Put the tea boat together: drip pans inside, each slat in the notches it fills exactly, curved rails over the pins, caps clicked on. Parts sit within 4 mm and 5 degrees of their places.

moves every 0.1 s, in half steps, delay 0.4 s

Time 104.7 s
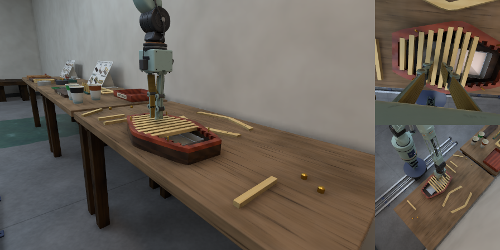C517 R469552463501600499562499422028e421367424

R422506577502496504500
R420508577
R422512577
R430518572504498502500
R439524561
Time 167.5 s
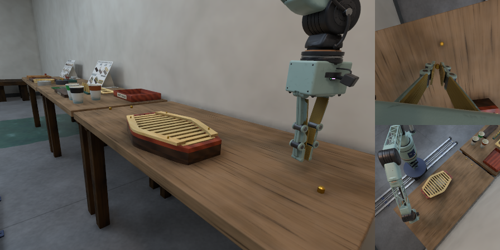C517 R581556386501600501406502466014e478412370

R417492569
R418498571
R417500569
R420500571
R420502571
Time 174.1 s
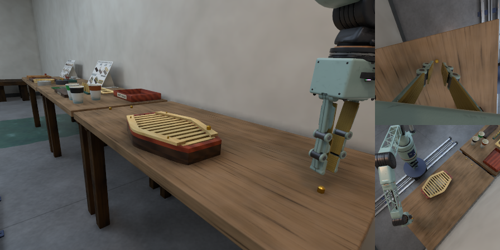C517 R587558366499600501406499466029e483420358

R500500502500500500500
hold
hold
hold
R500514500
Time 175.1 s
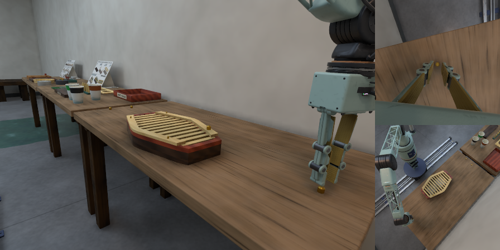C517 R587565366500600500406500466029e484423359

R500506500
hold
hold
R500500500500500500471
hold
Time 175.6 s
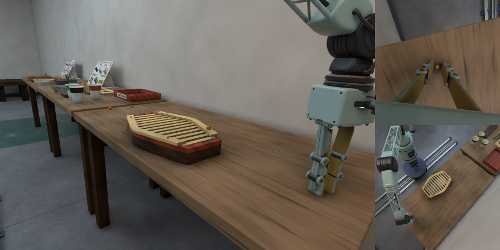C517 R587571366500600500406500466029e486427359

hold
hold
hold
hold
hold
hold
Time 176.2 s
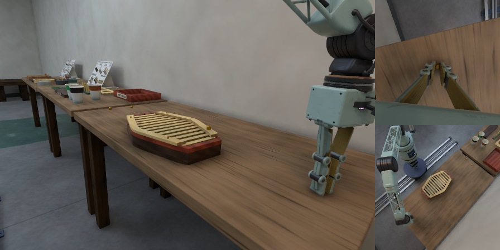C517 R587571366500600500406500466015e486427359

R500486500
R496468500
R485442507
R469426515
R444424525
R424436532
R411454537
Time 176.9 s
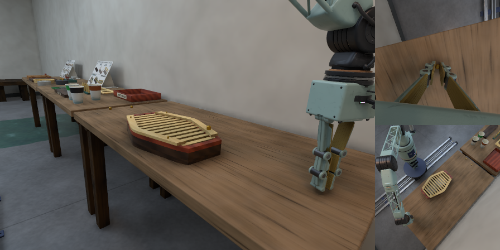C517 R587567366500600500406500466014e485425359

R405466540
R403476542
R401482544
R401488542
R399494542
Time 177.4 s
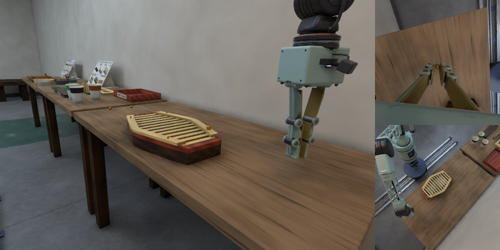C517 R569550374503600500406503466014e473399363

R399496542
R399500544
R399500544
R401500542
R401502542
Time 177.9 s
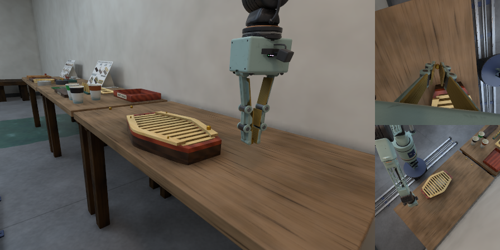C517 R542547386502600500406502466014e459380370

R399502542
R401502542
R403502542
R411506539
R421506535
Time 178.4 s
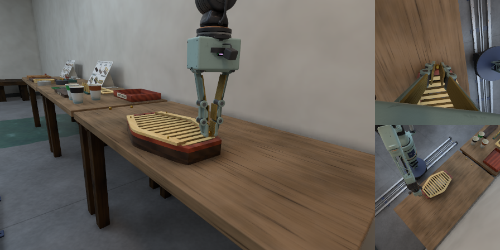C517 R515547397502600500406502466014e447368378

R440510527
R457514518
R477518510
R494516504
R502510500
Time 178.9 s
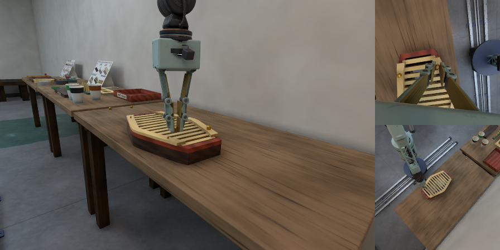C517 R491548408502600500406502466014e436361387

hold
hold
hold
hold
R500506500
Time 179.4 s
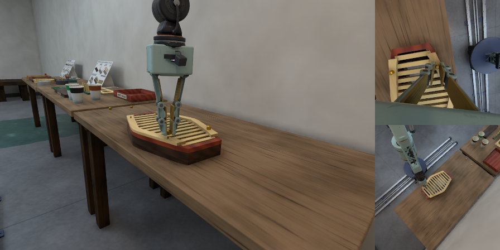C517 R487551410500600500406500466014e437362389

R500514500
R500518500
R500518500
R500516500
R500512500
hold
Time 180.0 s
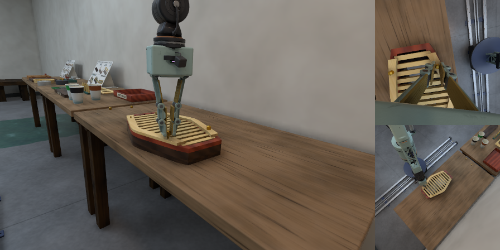C517 R487552410500600500406500466014e438363390

hold
R500504500
R500498500
hold
hold
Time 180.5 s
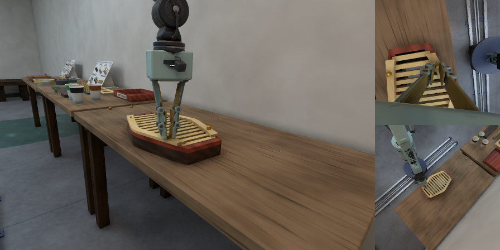C517 R487555410500600500406500466014e439364390

R502498500500500500514
R500498500500500500511
hold
hold
hold
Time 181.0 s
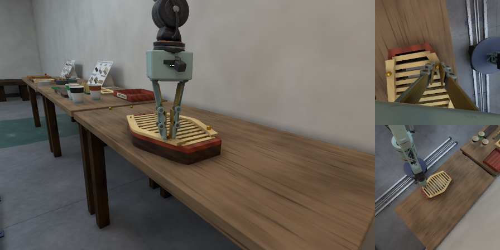C517 R487555410500600500406500466014e439364390

hold
R500484500
R498470506
R485464537
R472472573500500500503
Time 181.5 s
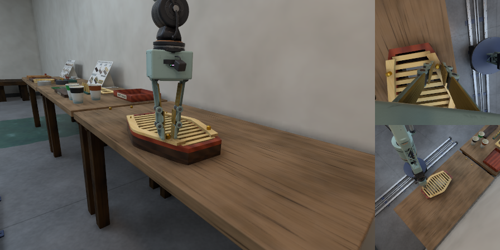C517 R487554410500600500406500466026e439364390

R460482596500500500503
R456488602500500500503
R457494606
R457496606
R456498604
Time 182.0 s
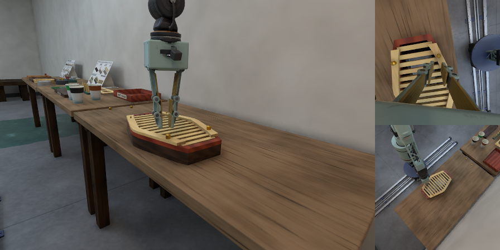C517 R483547420501600500406501466027e432360394

R456500604
R457500606
R457502606
R456500604
R456500604
